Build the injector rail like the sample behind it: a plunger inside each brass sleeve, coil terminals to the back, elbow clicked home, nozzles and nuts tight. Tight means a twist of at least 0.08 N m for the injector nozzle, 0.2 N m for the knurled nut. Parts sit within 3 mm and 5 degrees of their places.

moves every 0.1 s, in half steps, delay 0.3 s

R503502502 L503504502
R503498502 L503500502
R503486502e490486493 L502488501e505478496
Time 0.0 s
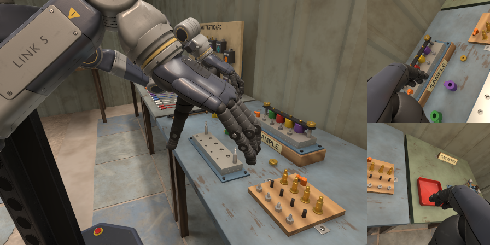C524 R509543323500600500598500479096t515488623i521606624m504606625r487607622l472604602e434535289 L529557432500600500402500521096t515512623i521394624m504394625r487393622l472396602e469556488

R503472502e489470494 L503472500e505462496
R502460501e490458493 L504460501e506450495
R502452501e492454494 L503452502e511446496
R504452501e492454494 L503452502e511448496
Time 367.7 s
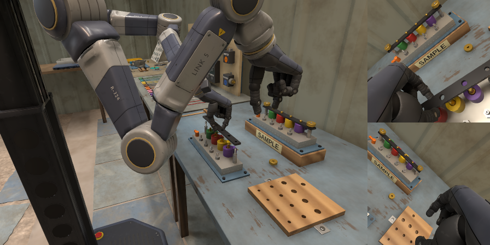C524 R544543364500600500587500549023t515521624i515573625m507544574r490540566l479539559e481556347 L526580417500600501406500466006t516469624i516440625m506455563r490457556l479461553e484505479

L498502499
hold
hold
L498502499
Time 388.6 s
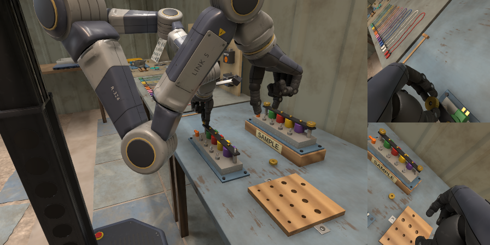C524 R544543364500600500587500549023t515521624i515573625m507544574r490540566l479539559e481556347 L517584441500600500484500401016t516469624i524440626m506437625r490460561l479461555e486498477

L499502502500614500500
L499500502500614500500t500485496i499507498r500499498l500499498e466474597
L499500502500612500500e456494604
L499502502498610499500e448494601
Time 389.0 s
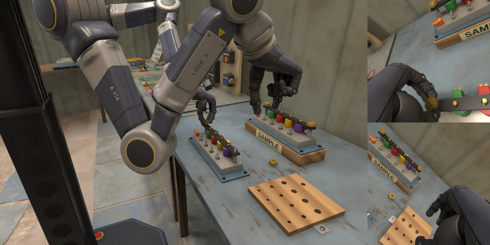C524 R544543364500600500587500549023t515521624i515573625m507544574r490540566l479539559e481556347 L517584441500600500414500449016t516470624i524440625m506438625r490460559l479461553e483488489

L499500502498604499500
L502500501498594499500r500499499l500499499e479442522
L502502501498586499500
L502500501498568499500
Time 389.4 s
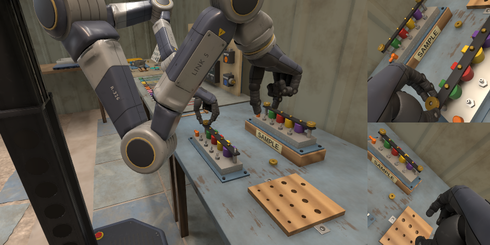C524 R544543365500600500587500549023t515521624i515573625m507544574r490540566l479539559e481556347 L516584441500600500404499529016t516469624i524439626m506437625r490459557l479460552e474485508

L502500501500552500500t499486495r499499499l500499500
L504500501498544499500e513466460
L503500500497542500500e507484478
L503500500500544500500e504500491
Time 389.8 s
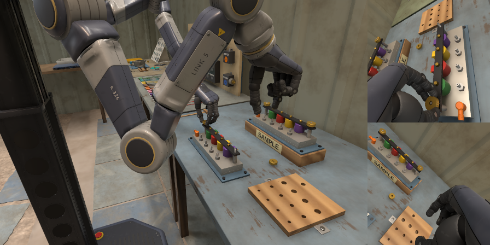C524 R544543364500600500587500549023t515521624i515573625m507544574r490540566l479539559e480556347 L516584441500600501433500574016t516469624i524439626m506437626r490458556l478459551e475473502

L504500498500566500500e506518499
L502500497500596500500e507550510
L502500497500612500500e509580512
L503500500500614500500e516602495
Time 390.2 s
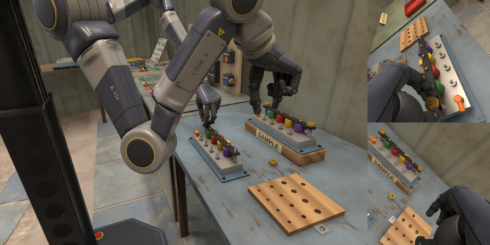C524 R544543365500600500587500549023t515521624i515573625m507544574r490540566l479539559e481556347 L516584441500600500467500594016t515470624i524440626m506438625r490457556l478458551e476474500

L503500500501614498500
L503502500501610498500
L502500497500576500500
L502500497499530502500
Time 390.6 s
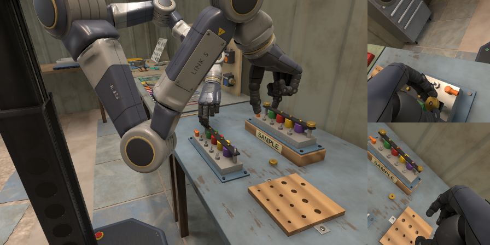C524 R544543365500600500587500549023t515521624i515573625m507544574r490540566l479539559e480555347 L516584442500600500549500587016t515469624i524440626m506437625r490457556l478458551e480492497

L501500498498506499500
hold
hold
Lt500489497i499507498
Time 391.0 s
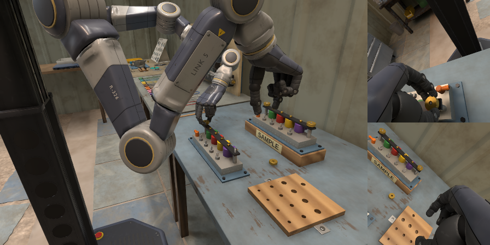C524 R544543364500600500587500549023t515521624i515573625m507544574r490540566l479539559e480555347 L516584442499600500576500565016t515469624i524440626m506437625r490457556l478458551e483495488

L501500498500496500500t500495499i499503499m500503499
L501500498498492499500t500501500i500499500m500499500
L501500498498484499500t500502500i500498500m500498500
L500502497498450499500t500503500i500497500m500497500
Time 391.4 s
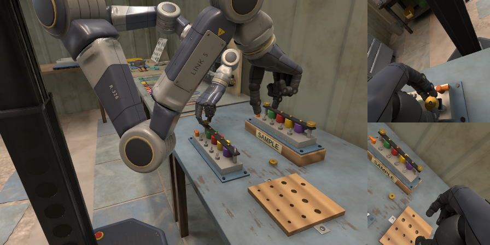C524 R544543364500600500587500549023t515521624i515573625m507544574r490540566l479539559e480555347 L516584442499600501575500566016t515469624i524439626m506437626r490457556l478458551e483495488

L500502497500416500500t500504500i500496500m500497500
L498500499500396500500t500504500i499493499m500496499r500500503l501502502
L498500499500388497500i499494499r500501504l500501503
L497500498498386499500i499497499m500499499r500502507l501502506
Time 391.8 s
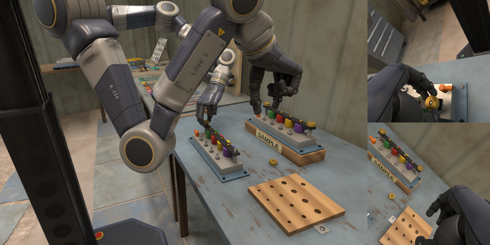C524 R544543364500600500587500549023t515521624i515573625m507544574r490540566l479539559e480555347 L517585442499600500547500588023t515472624i525435626m506433626r490457556l478458551e480493498

L497500498500390500500l500501503
L498500499500414500500i500501500r500500504
L500500497498440499500r500500502l501501503
L500502497500454500500r500500502
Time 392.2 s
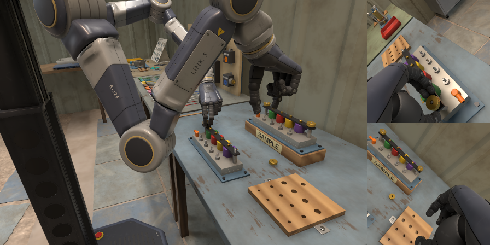C524 R544543365500600500587500549023t515521624i515573625m507544574r490540566l479539559e480555347 L516584442499600500466499594029t514475624i523430625m507431625r490459562l478460556e473481508

L500502497501458498500r500500502
L501500498500458497500r500500502l500500502e508472466
L501500496498436499500e509484467
L501502498500406500500r500501501e513508475
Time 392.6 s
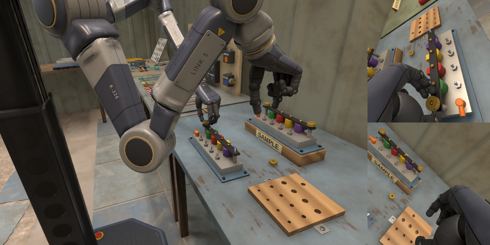C524 R544543365500600500587500549023t515521624i515573625m507544574r490540566l479539559e480555347 L516584441500600500432500574029t514475624i524431625m507431625r490459565l479461559e476472500

L499502502502392501500e516542489
L493504502503390502500t501499500
L496504499502388501500
L498502496500386500500
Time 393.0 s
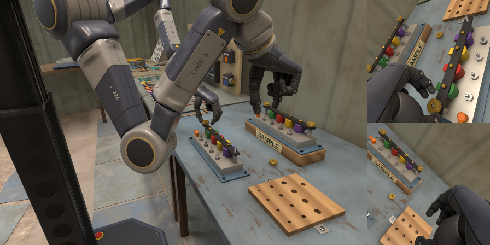C524 R544543365500600500587500549023t515521624i515573625m507544574r490540566l479539559e481556347 L517584441500600499402501519030t514476624i524431625m507431625r490460567l478461560e478475497

L500502497500384500500
L500502497500384500500e520554435
L500502497500384500500
L500502497500384500500e510550443
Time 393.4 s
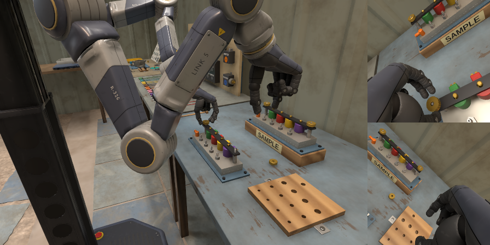C524 R544543364500600500587500549023t515521624i515573625m507544574r490540566l479539559e481556347 L517584442500600500421500439029t515475624i524431625m507431625r490460567l478461560e484488487

L498502499502384501500
L500500497500386500500e502540457
L498502499500416500500
L497502500500464500500
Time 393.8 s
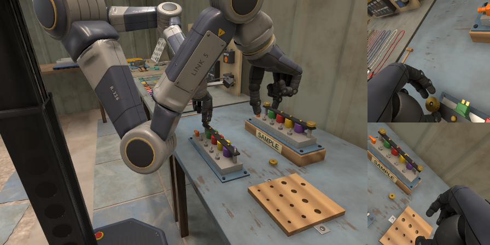C524 R544543364500600500587500549023t515521624i515573625m507544574r490540566l479539559e481556347 L517584441500600500496500400029t515475624i524431625m507431625r490460567l478461560e486499475

hold
L499500502500500500500
hold
hold
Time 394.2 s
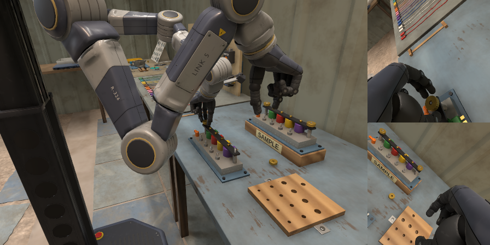C524 R544543364500600500587500549023t515521624i515573625m507544574r490540566l479539559e481556347 L516584441500600500534500406029t515475624i524431625m507431625r490460567l478461560e486502471

Lt500496500i500504500m500504500
L497502500
Lt500496500
Lt500496500i500504500m500504500
Lt500501500i500504500m500504500
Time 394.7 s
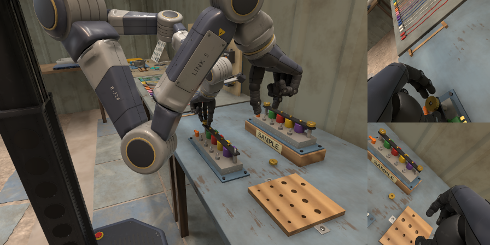C524 R544543364500600500587500549023t515521624i515573625m507544574r490540566l479539559e481556347 L517584441500600500534500406026t515474624i524433625m507433625r490460567l478461560e486502471

hold
Lt500499500i500499500m500499500
Lt501492498i499502499m500502499r500500498l501500499
Lt501487497i499504499m500504498r500500497l501500497
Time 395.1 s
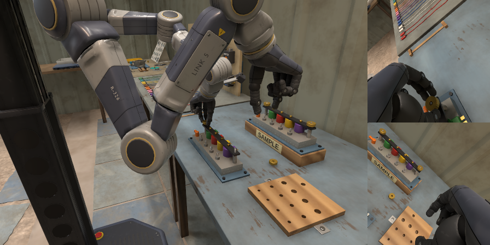C524 R544543364500600500587500549023t515521624i515573625m507544574r490540566l479539559e481556347 L516584441500600500534500406021t515473624i524437625m507437625r490460567l478461560e486502471

Lt501485496i499506498m499506498
L499502502500530500500r500500497l501500497
L499500502500578500500i499507498m499506498r500500497l501499497e501466526
L499500502500606497500
L499500502500614497500r500500497l500500498e498448543
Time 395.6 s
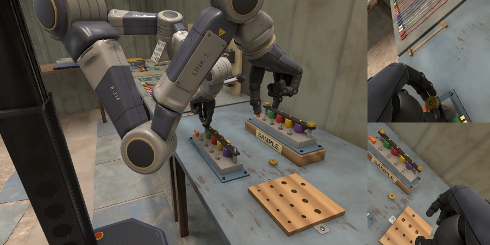C524 R544543364500600500587500549023t515521624i515573625m507544574r490540566l479539559e481556347 L517584441499600500531500405017t515470624i523437625m506437625r490460564l479461557e486502472

L499500502500614500500r500500497l500500498
L499502502500614500500e487446558
L499502502500614500500r500499497l500499498e478464581
L499500502500614500500e466482599
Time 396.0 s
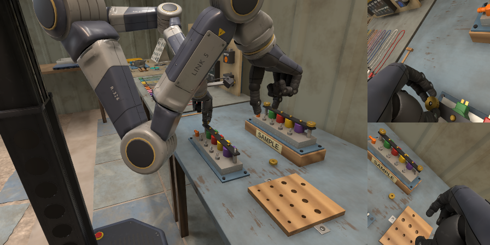C524 R544543364500600500587500549023t515521624i515573625m507544574r490540566l479539559e481556347 L517584441500600500455500411017t516470624i523438625m505438624r490460560l479461554e485492481

L499502502498614499500e455492608
L500502500498614499500t499487496r500499499l500499499e450486598
L500500500498608499500
L502500501498598499500e481436516
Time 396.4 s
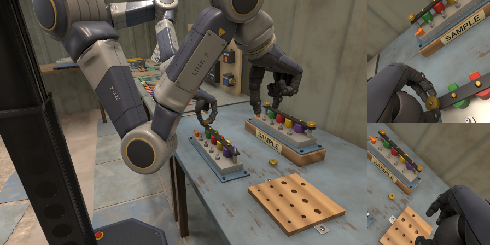C524 R544543364500600500587500549023t515521624i515573625m507544574r490540566l479539559e481556347 L516584441499600500403499477017t516470624i523438625m505439624r490459557l479460552e479487500

L502502501498590499500t498488496m501504498r500499499l500499499
L503500500498582499500
L504500498498572499500e512456457
L504500498498570499500t498488497m500505498r499499499e510480470
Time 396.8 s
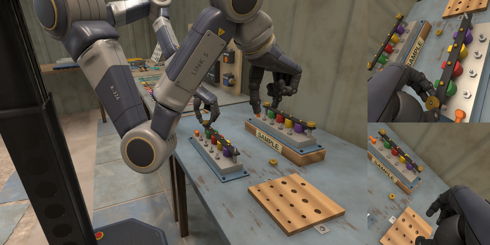C524 R544543365500600500587500549023t515521624i515573625m507544574r490540566l479539559e480556347 L516584441500600501415500553016t516469624i523437625m505438625r490459557l478459551e474477506

L502500497499584502500e511510486
L502500497500602500500e513546500
L502500497500612500500e511578508
L502500497500614500500e518598493
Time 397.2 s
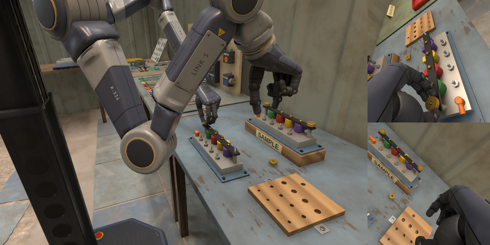C524 R544543365500600500587500549023t515521624i515573625m507544574r490540566l479539559e481556347 L516584441501600500458501591017t515470624i523438625m506438624r490458556l478458551e476474500

L503500500500612500500e527588460
L503502500500610500500
L502500497500576500500e521538438
L501500496
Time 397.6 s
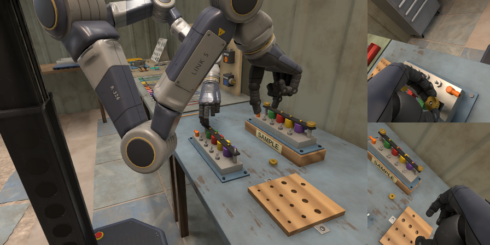C524 R544543365500600500587500549023t515521624i515573625m507544574r490540566l479539559e481556347 L516584442500600500540500592017t514470624i523438625m506438624r490457556l478458550e480491497

L500502497500504500500
hold
Lt500490497i499506498m500505498
L500500497500498500500t500496499i500502499m500502499
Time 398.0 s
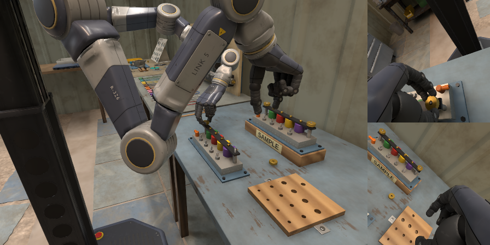C524 R544543364500600500587500549023t515521624i515573625m507544574r490540566l479539559e480556347 L516585442500600500576500565017t514469624i523437625m506437625r490457556l478458550e483496489

L500500497500496500500t500501500i500499500m500499500
L500500497500494500500t500502500i500498500m500498500
L498502499500488500500t500503500i500497500m500497500
L498502499500458500500t500504500i500496500m500496500
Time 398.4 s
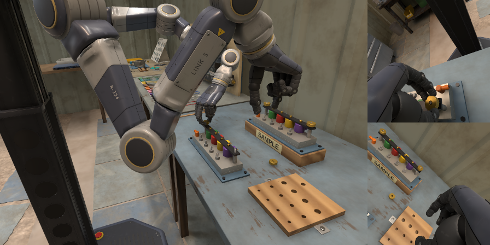C524 R544543365500600500587500549023t515521624i515573625m507544574r490540566l479539559e480556347 L516584442500600500575500566018t514469624i524437625m506437625r490457556l478458550e483496489

L498502499500422500500t500503500i500497500m500498500
L497500500498400499500m500498500r500500503l501502504
L496500502498390499500t501501500r500501503l500501503
L497500500500384500500r500502507l501502506e464436553
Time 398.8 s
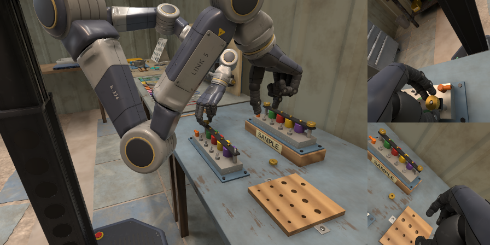C524 R544543364500600500587500549023t515521624i515573625m507544574r490540566l479539559e480556347 L517585441500600501558500581025t514473624i524433625m506433625r490457556l478458550e480494498

L498500499500386500500r500501503l500501502
L498500499500412500500t500501500r500500502l501502504
L498500499500444500500r500500502l501501503
L500502497501462498500
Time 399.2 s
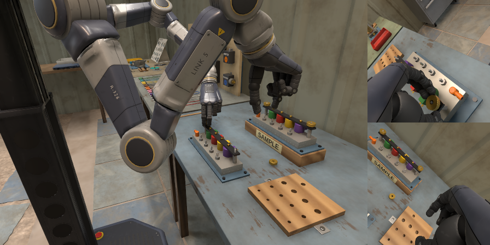C524 R544543365500600500587500549023t515521624i515573625m507544574r490540566l479539559e481556346 L517585442499600500479500598028t515474624i524432625m506432625r490459561l478460555e473482509

L500502500501468498500
L498502499498470499500r500500502l500500501
L498502499498468499500r500500502
L498500499501466498500e507480473
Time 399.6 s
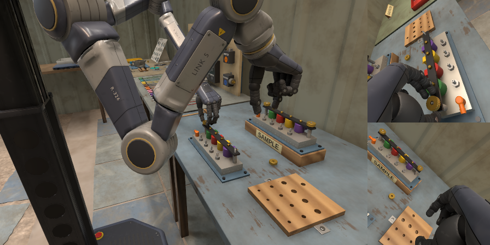C524 R544543365500600500587500549023t515521624i515573625m507544574r490540566l479539559e481556346 L517584441500600500441500581028t515475624i524432625m506432625r490459563l479461558e475474503

L501500496500442500500r500500501e510490473
L501502498500412500500r500501501e512514484
L497504500502394501500e517532483
L494504501502390501500e523548475
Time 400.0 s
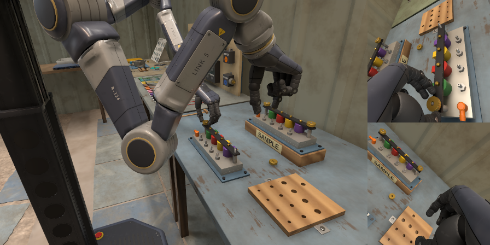C524 R544543365500600500587500549023t515521624i515573625m507544574r490540566l479539559e481556347 L517584441500600499421501562028t515475624i524432625m506432625r490459565l478461559e477471497

L497502498500388500500e524568471
L497502498500386500500e521584471
L497502498500384500500
L500502497500384500500e520554435
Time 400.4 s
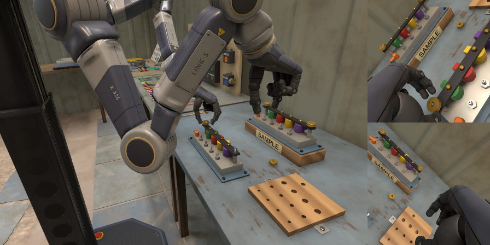C524 R544543365500600500587500549023t515521624i515573625m507544574r490540566l479539559e481556347 L517584442500600500401500488029t515476624i524432625m506432625r490460566l478461559e481482493

L500502497500384500500
L500502497500384500500e510544440
L498504499500384500500e505534446
L500502500500386500500
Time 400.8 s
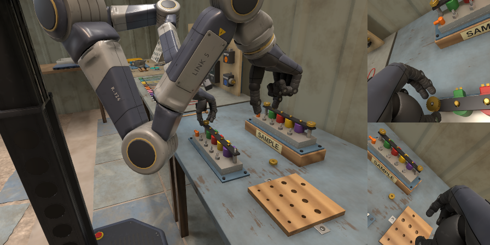C524 R544543365500600500587500549023t515521624i515573625m507544574r490540566l479539559e481556346 L517584442500600500444500417029t515476624i524432625m506432625r490460566l478461559e485496482

L497502500502416501500
L497502500502462501500
hold
hold
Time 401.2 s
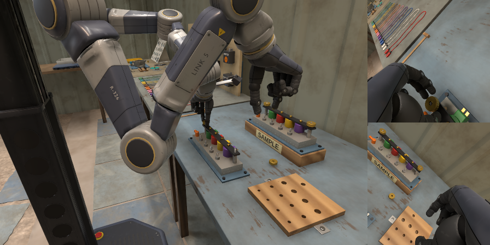C524 R544543364500600500587500549023t515521624i515573625m507544574r490540566l479539559e480556347 L517584441500600500525500403029t515476624i524432625m506432625r490460566l478461559e485504472

Lt500495500i500504500m500504500
hold
Li500504500
Lt500496500i500504500m500504500
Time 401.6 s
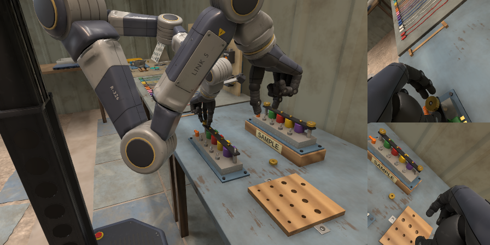C524 R544543364500600500587500549023t515521624i515573625m507544574r490540566l479539559e480556347 L516585441499600500534500406029t515476624i524432625m506432625r490460566l478461559e485505472

Lt500501500i500504500m500504500
Li500504500m500501500
Li500505500m500499500
Lt501494499i499501499m500502499
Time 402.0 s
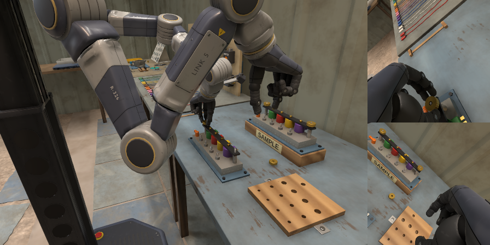C524 R544543364500600500587500549023t515521624i515573625m507544574r490540566l479539559e480556347 L517585441499600500534500406020t515471624i524437625m506436625r490460566l478461559e485505472

Lt501489498i499503499m500504499r500499498l501499498
Lt501490498r500500497
L498500499500510500500t501493498l501499497e502486501
L497500500498552499500t500493498i499504498m500504498r500500497e505472514
L499502502498594499500t500491498i499505498m500505498r500500497l500500498
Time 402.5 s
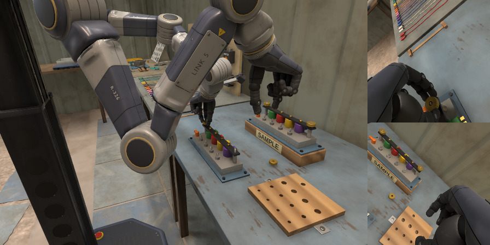C524 R544543364500600500587500549023t515521624i515573625m507544574r490540566l479539559e480556347 L517585441499600500533500406017t515470624i524439625m506437625r490460564l479461558e485505472

L499500502500612500500l500500498e498454546
L499500502501614498500t500489497r500500497l500500498e496444549
L499502502501614498500t500488496i499506498m500505498l500499498
L499500502500614500500t500486496m500505498r500499497l500499498e484446565
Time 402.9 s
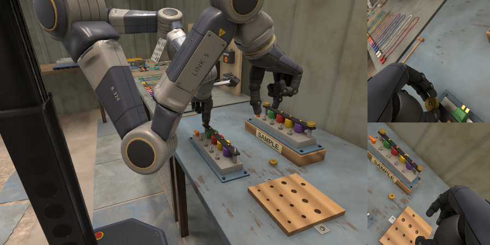C524 R544543364500600500587500549023t515521624i515573625m507544574r490540566l479539559e481556347 L517584441500600500475500403017t515470624i523439625m506437625r490460561l479460555e485498478

L499500502499614502500l500499498e474462583
L499502502500614500500r500499498l500499498e461486603
L499500502498612499500r500499498e452492602
L499500502498608499500e449484592
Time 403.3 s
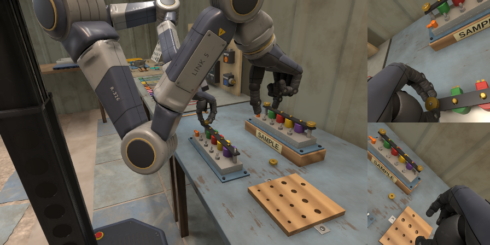C524 R544543364500600500587500549023t515521624i515573625m507544574r490540566l479539559e481556347 L516585441499600500410499456017t516470624i523439625m506438625r490459558l478459553e482488491

L500500503498600499500
L502500501498592499500t499488496m499507497r500498499e489430502
L502500501498580499500
L503500502498564499500
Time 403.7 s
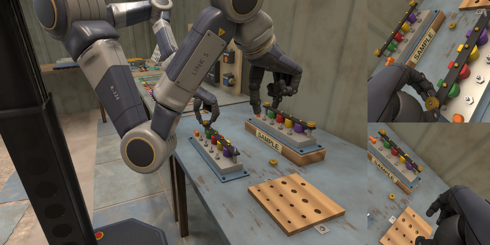C524 R544543365500600500587500549023t515521624i515573625m507544574r490540566l479539559e480556347 L516585441499600501407499536016t516469624i523438625m507437625r490458556l478459551e473485509

L504500501497550500500
L504500501497546500500e509474467
L504500501500546500500e505494486
L504498498500564500500t498489497i500505499m500505498e504516501
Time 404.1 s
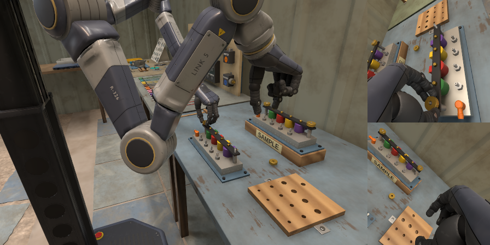C524 R544543364500600500587500549023t515521624i515573625m507544574r490540566l479539559e480556347 L516585441500600500436500577016t516469624i523439625m506437625r490457556l478459551e475473501

L502498497498592499500t498488497i500506499m500506498e506546512
L502500497498608499500t498487496e510574510
L504500498500614500500e514594495
Re510500497 L503500500501614498500i499504498e526590462
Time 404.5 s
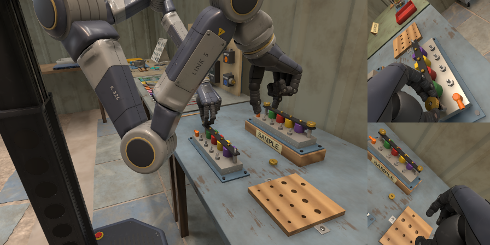C524 R544543365500600500587500549023t515521624i515573625m507544574r490540566l479539559e481556347 L516585441500600499483501599017t515470624i524440625m506438625r490457556l478459551e476477501

L503502500501612498500
L504500498500584500500
L502500497500538503500
L501500496500508500500
